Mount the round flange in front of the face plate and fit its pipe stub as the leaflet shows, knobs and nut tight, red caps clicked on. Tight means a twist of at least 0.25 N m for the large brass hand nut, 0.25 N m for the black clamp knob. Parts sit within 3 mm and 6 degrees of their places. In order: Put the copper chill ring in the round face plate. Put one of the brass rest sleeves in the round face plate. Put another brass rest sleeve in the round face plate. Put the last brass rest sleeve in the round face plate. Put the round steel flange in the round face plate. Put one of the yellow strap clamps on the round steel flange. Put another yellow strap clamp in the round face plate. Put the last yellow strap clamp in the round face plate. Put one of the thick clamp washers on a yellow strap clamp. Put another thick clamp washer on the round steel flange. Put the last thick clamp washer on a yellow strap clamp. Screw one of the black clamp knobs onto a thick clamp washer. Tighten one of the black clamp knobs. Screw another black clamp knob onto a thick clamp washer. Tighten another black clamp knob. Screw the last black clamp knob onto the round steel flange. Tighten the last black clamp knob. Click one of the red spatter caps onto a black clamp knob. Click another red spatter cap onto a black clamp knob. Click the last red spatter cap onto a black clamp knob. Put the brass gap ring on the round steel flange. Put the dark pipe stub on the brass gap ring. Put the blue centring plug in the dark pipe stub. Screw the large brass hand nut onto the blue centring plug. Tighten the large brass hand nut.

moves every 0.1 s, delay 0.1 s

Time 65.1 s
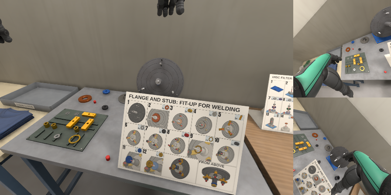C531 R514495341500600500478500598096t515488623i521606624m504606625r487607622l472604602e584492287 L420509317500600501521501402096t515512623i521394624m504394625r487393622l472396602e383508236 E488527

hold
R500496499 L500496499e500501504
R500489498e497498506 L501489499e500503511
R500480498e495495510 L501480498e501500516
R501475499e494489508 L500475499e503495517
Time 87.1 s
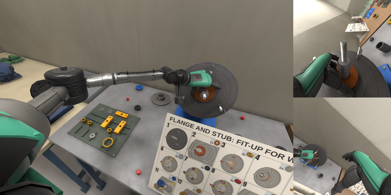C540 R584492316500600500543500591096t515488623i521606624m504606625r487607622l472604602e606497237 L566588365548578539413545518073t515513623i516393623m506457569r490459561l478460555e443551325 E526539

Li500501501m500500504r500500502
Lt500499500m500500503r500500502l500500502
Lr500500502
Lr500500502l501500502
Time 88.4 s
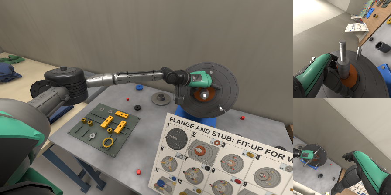C540 R584492316500600500543500591096t515488623i521606624m504606625r487607622l472604602e606497237 L566588365548578539412545517072t515512623i516394624m506457574r490460566l479460559e443551325 E526539

L491490481
L485484469
L482480460
L480478458
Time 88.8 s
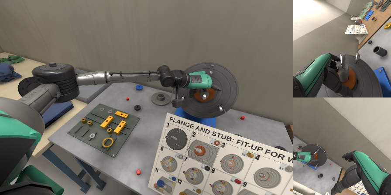C540 R584492316499600500543500591096t515488623i521606624m504606625r487607622l472604602e606497236 L561583354548578540412545518072t515512623i516394624m506457574r490460566l479460559e434549323 E526539

L480478458
L483481463
L487486471
L492491482
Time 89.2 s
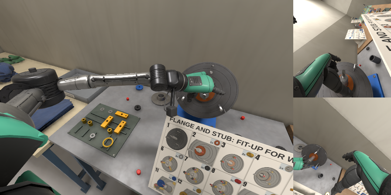C540 R584492316500600500543500591096t515488623i521606624m504606625r487607622l472604602e606497237 L554575339548578540413545517072t515512623i516394624m506457574r490460566l479460559e425551320 E526539

L497496492
hold
hold
hold
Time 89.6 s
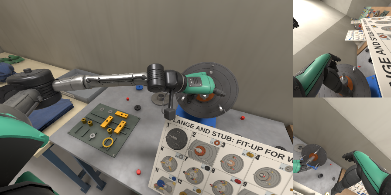C540 R584492316500600500543500591096t515488623i521606624m504606625r487607622l472604602e606497237 L553574337548578539412545517072t515512623i516394624m506457574r490460566l479460559e424550320 E526539

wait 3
Lm500500502
Li503500500m499497517
Li506500500m498482538
Li507499500m499449545
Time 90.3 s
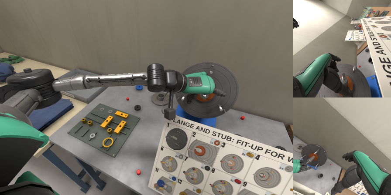C540 R584492316500600500543500591096t515488623i521606624m504606625r487607622l472604602e606497237 L553574337548578539412545517071t515512623i517396625m506456587r490460566l479460559e424550320 E526539

Lm501447531
Lm502463510
Li501497499m501481500
hold
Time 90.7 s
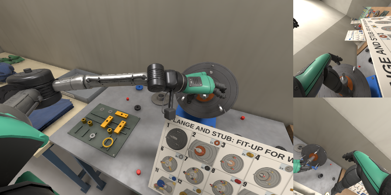C540 R584492316500600500543500591096t515488623i521606624m504606625r487607622l472604602e606497237 L553574337548578539412545517096t515512623i523397625m506403626r490460566l479460559e424550320 E526539

hold
hold
hold
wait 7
L497496494499505503500t500490502i500504501m500504500
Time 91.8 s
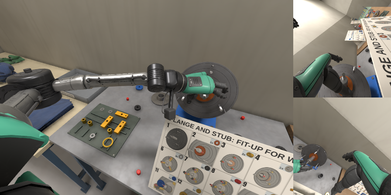C540 R584492316500600500543500591096t515488623i521606624m504606625r487607622l472604602e606497237 L553574337548578539412545517096t515512623i523395625m506394625r490460566l479460559e424550320 E526539

L493493489499510506500t500484502i500510501m500510500
L489491488499514507500t500484501i500510500m500512500
L486492491498516508500t500488500i500507499m500512500
L477498500497518507500t500489500i500508499m500512500
